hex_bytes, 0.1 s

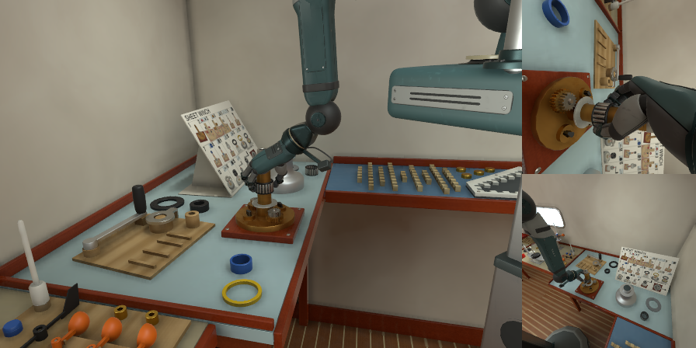R -4 294 845, -12 81 57, -98 1 -22, 42, tips 16 17 124, 21 75 125, 4 74 125. Base. Camera 408, -1 30 95, 100 4 0

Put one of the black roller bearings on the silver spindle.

8327FC84E800800800B5B800800800800800800800800800800800800
